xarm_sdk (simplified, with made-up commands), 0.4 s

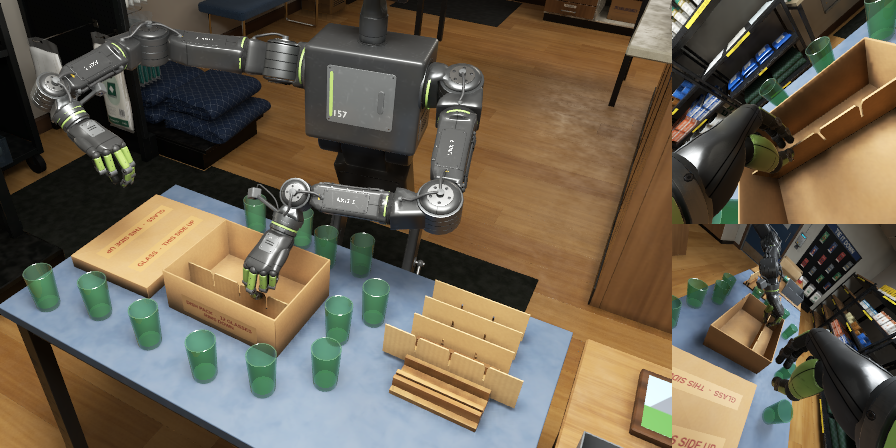R 468 -431 275, 5 21 -98, 19 96 21, 20, tips 15 29 125, 24 64 126, 6 64 125, -10 40 66, -22 39 60. L 505 -94 94, 8 -4 -100, -97 22 -8, 5, tips 15 -37 124, 24 -57 125, 6 -57 125, -10 -40 66, -22 -39 60. Base. Camera 1361 344 981, -77 -24 -60, -32 95 3
right.set_servo_cartesian([468.2, -430.6, 274.6, 167.8, 0.4, 168.7])
right.set_gripper_position(177)
right.move_thumb(15.0, 29.3, 124.6)
right.move_index(23.7, 64.4, 125.8)
right.move_middle(6.1, 64.2, 124.9)
right.move_ring(-10.1, 39.8, 66.0)
right.move_little(-21.6, 38.9, 60.0)
left.set_servo_cartesian([504.9, -94.3, 94.3, -175.2, -1.2, -103.0])
left.set_gripper_position(48)
left.move_thumb(15.0, -36.8, 123.8)
left.move_index(24.0, -56.9, 125.5)
left.move_middle(5.9, -57.5, 125.2)
left.move_ring(-9.9, -40.1, 65.7)
left.move_little(-21.7, -38.6, 59.8)
base.move(0.0, 0.0, 0.0)

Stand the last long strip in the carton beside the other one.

right.set_servo_cartesian([468.3, -430.9, 274.5, 167.8, 0.4, 168.6])
right.move_thumb(14.9, 29.6, 123.8)
right.move_middle(6.1, 64.6, 124.7)
right.move_ring(-10.2, 40.3, 65.9)
right.move_little(-21.1, 39.0, 60.6)
left.set_servo_cartesian([505.3, -94.7, 107.1, -175.2, -1.2, -103.0])
left.set_gripper_position(50)
left.move_thumb(15.1, -36.5, 123.9)
left.move_index(24.1, -56.9, 125.5)
left.move_middle(5.8, -57.5, 125.2)
left.move_ring(-10.0, -40.1, 65.8)
left.move_little(-21.4, -38.6, 59.8)
base.move(0.0, 0.1, 0.0)
